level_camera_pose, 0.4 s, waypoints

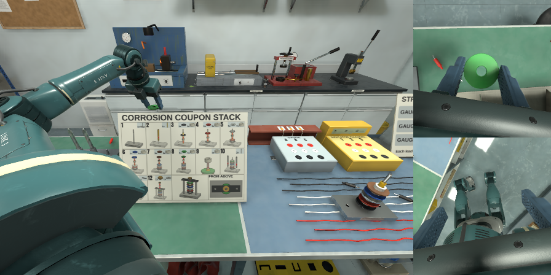R 292 53 55, 0 100 0, 72 0 -69, 110. L -213 270 631, 9 90 42, 97 1 -24, 49. Base. Head 44 34. Camera 502, 0 56 83, 100 0 0
R573513264500600500572500431110 L447567408509590542597501476049 B500500500 E500500

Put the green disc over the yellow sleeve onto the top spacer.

L484564406518591537589500455041
